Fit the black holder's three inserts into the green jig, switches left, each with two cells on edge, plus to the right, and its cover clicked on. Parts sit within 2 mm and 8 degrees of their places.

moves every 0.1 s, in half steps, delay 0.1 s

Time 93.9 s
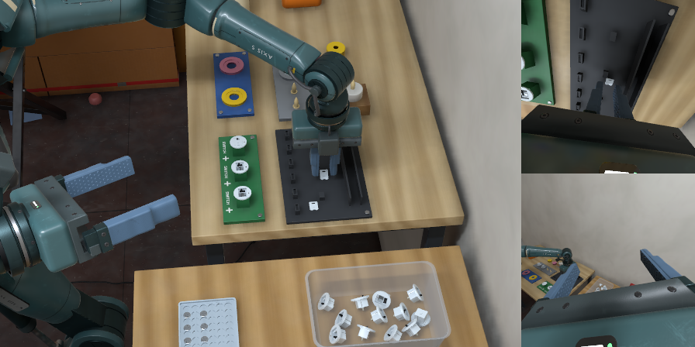C549 R467669396586508551550463422110e390709316 L519782499499600500600501504020e456715538

hold
hold
L500510500
L500520500
L500520500
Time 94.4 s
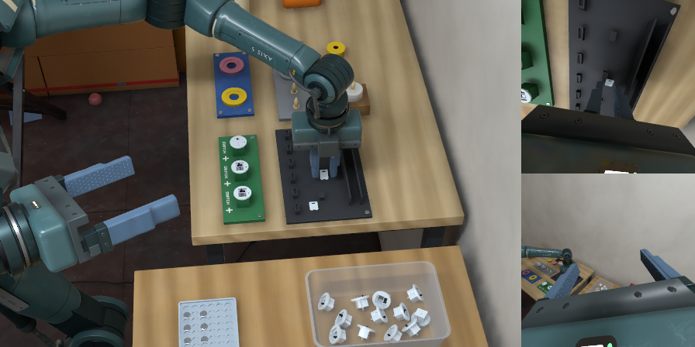C549 R467669396586508551550463422110e390709316 L519783499499600500600501504020e456715538

L500512500
hold
L500502500
L500500500500500500492
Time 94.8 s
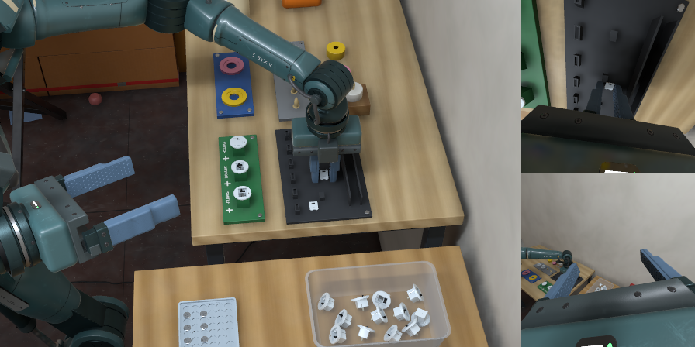C549 R467669396586508551550463422110e390709316 L519786499499600500600501504020e456717537

hold
L500500500
hold
hold
L500500500500500500497
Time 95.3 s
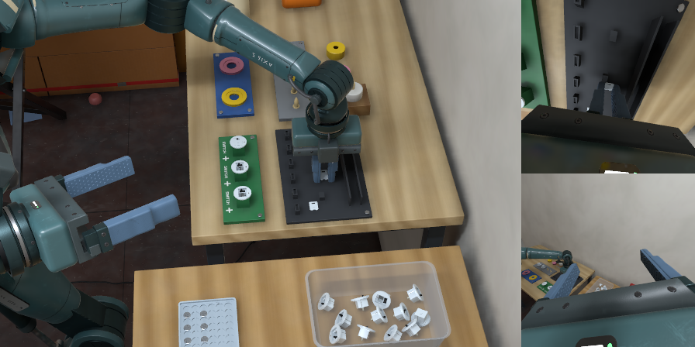C549 R467669396586508551550463422110e390709316 L519786499499600500600501504014e456717537

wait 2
L499500496
L499500491
L499500489
L499500491500500500508
hold
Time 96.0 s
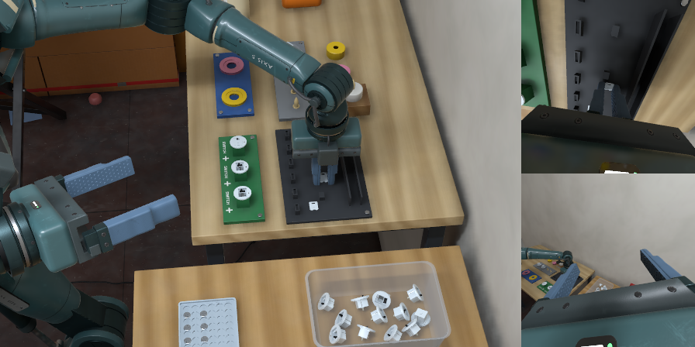C549 R467669396586508551550463422110e390709316 L519786497499600500600501504014e456717536

hold
hold
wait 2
L501488502506500500500
L500478506515500500500
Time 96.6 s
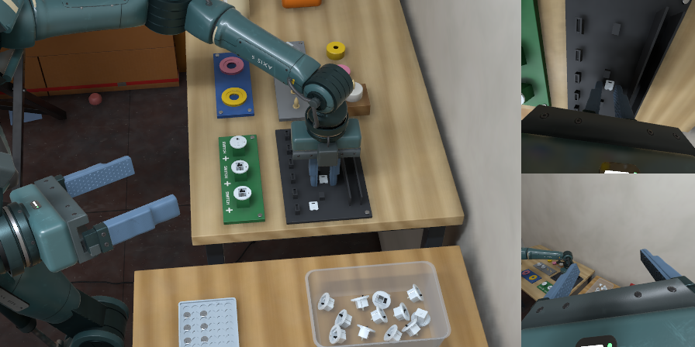C549 R467669396586508551550463422110e390709316 L519786497499600501600501504022e456717536

L500480506519502500500
L500492508519502500500
L501500504513502500500
hold
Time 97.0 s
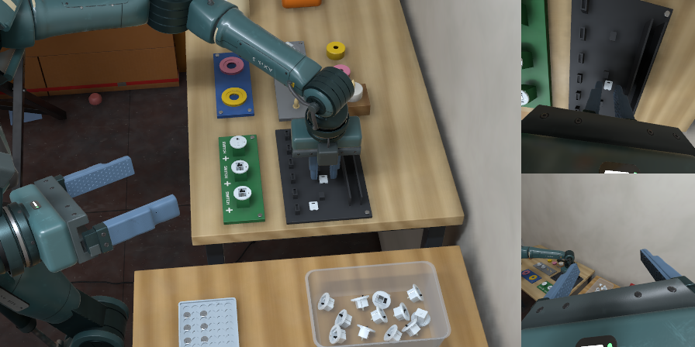C549 R467669396586508551550463422110e390709316 L519783499499599513600500503022e458714534

hold
hold
L500510500500498500500
L498520499499496502500
L498520499
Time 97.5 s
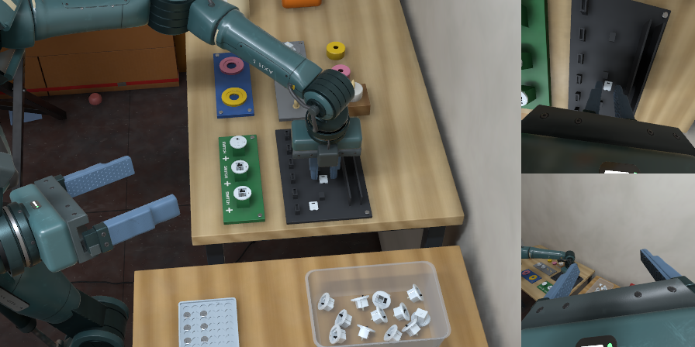C549 R467669396586508551550463422110e390709316 L519783499499599514600500503022e458715533

L500510500
L500504500
hold
L500502500500500500488
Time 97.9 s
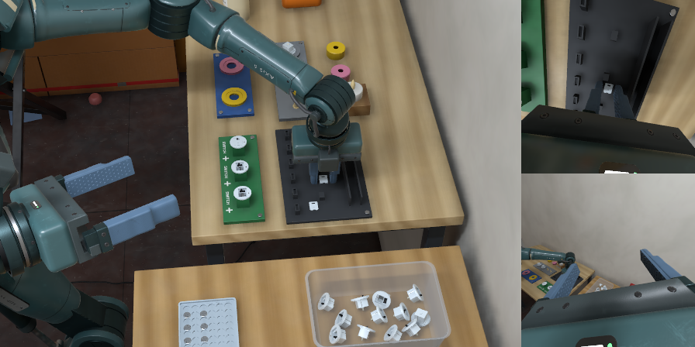C549 R467669396586508551550463422110e390709316 L519786499498599514600501504022e458716532

hold
hold
hold
hold
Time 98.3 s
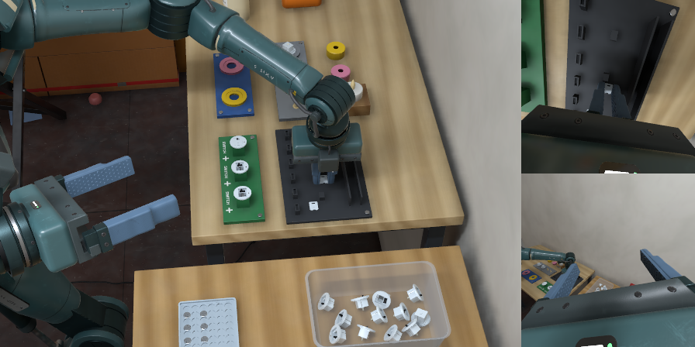C549 R467669396586508551550463422110e390709316 L519786499498599514600501504014e458716532

L500500500500500500496
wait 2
L496480499
L487458500
L457448504498498501500
L422454508493498504500
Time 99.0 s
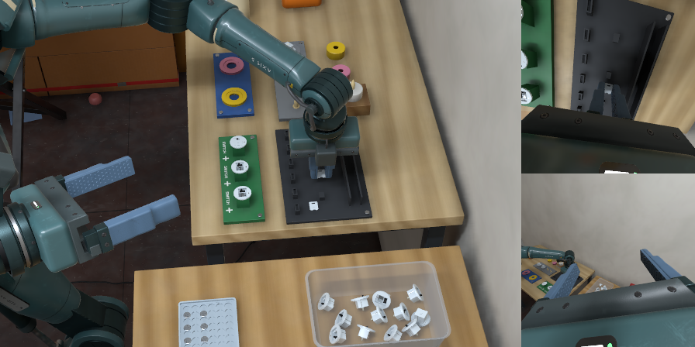C549 R467669396586508551550463422110e390709316 L517781499498599514600501504014e458714534

L397470508490498505500
L389484508489498507500e450488581
L398496506491496508500
L414502507491496508500
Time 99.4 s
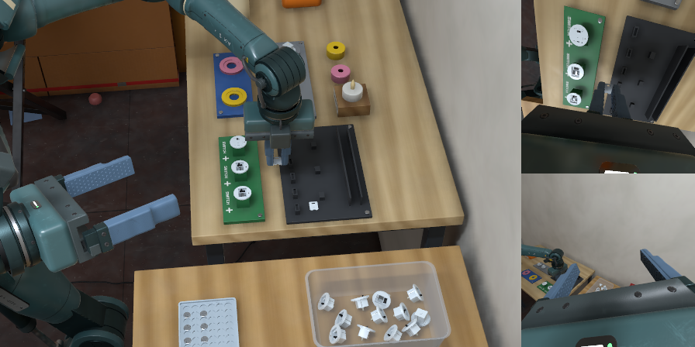C549 R467669396586508551550463422110e390709316 L496775500495600507600504506014e450711550

L434508505494498506500
L453508502
L470510501498500501500
L483512501498500501500
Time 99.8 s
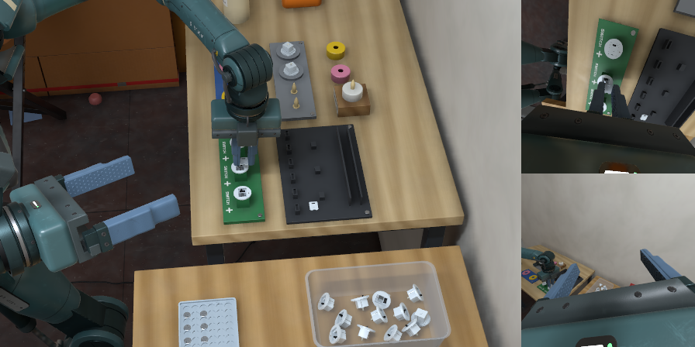C549 R467669396586508551550463422110e390709316 L483776501492600504599507507014e443711558

hold
L498504499
hold
hold
L500502500
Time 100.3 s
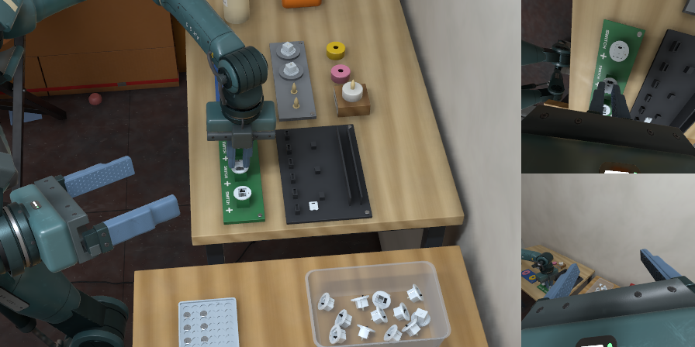C549 R467669396586508551550463422110e390709316 L482778502492600503599508507014e442712559

L500506500
L502508501
hold
L499502504
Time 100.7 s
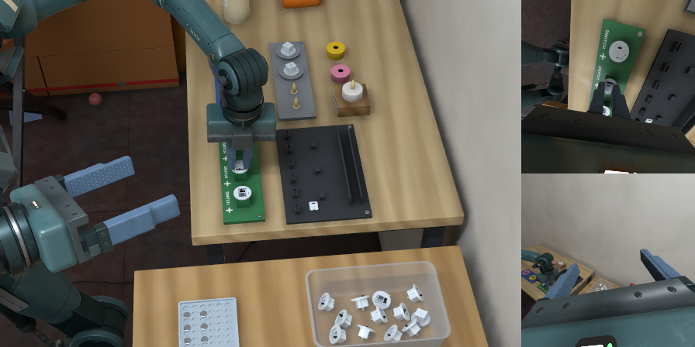C549 R467669396586508551550463422110e390709316 L482779502492600503599508507014e442712559

L498502506
hold
L502502501
L504502501
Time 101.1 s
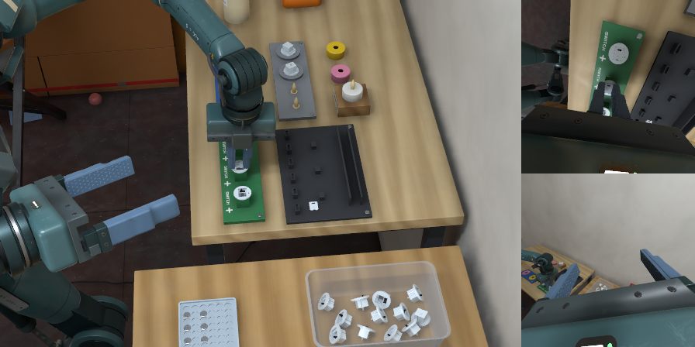C549 R467669396586508551550463422110e390709316 L482779502492600503599508507014e441712560

L506502500
L504502499502498494500
L500504500501498490500
hold
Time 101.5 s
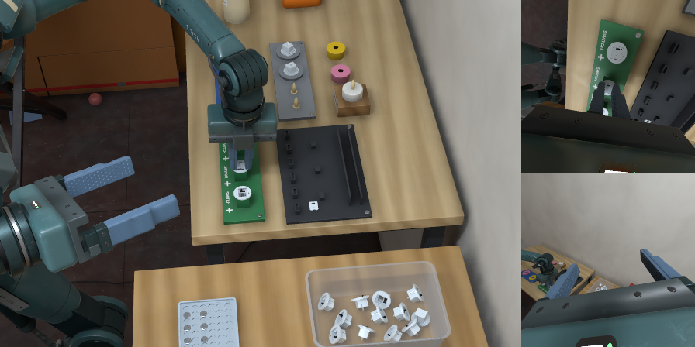C549 R467669396586508551550463422110e390709316 L483780502494600503600506507014e442712559

hold
L500502500
hold
L500502500500500500510
L500502500500500500506
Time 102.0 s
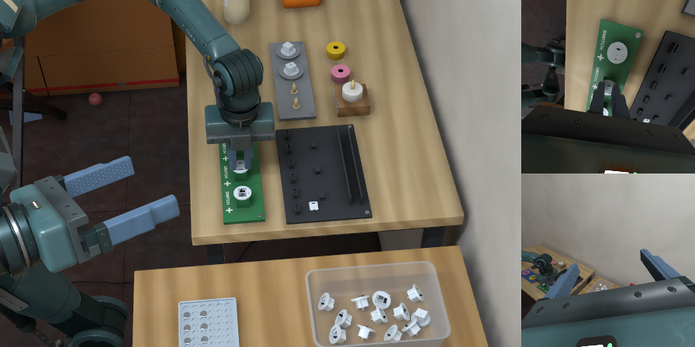C549 R467669396586508551550463422110e390709316 L483780502496600503600504508014e441712560

hold
hold
hold
L500498500497500497500
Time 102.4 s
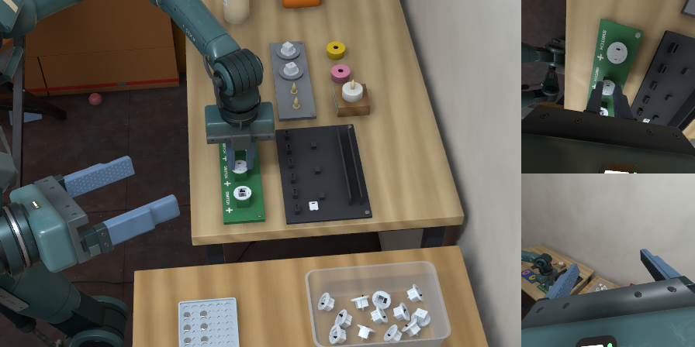C549 R467669396586508551550463422110e390709316 L483780502496600503600503508020e441712560

L498492499495500494500
L489492495495500496500
L481494488
L481500488
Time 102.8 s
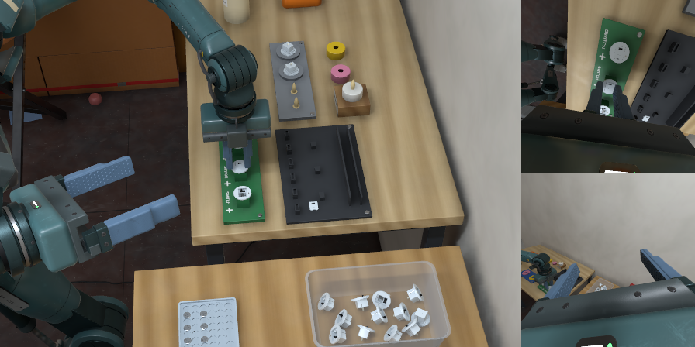C549 R467669396586508551550463422110e390709316 L481779502499600500600501508020e439712562

L486504491
L493508496
L498510499
L500512500
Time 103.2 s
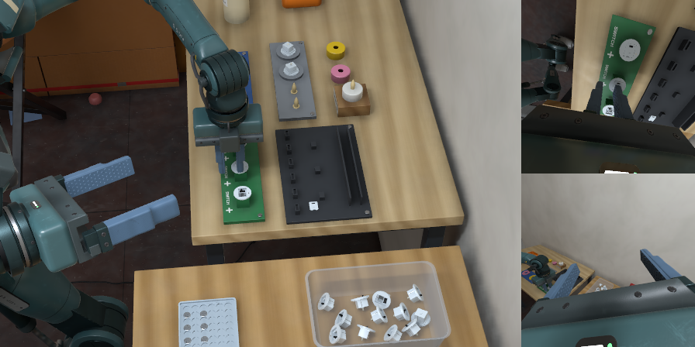C549 R467669396586508551550463422110e390709316 L479779500498600500600502508020e439713562

L500516500
L500518500
L500522500
hold
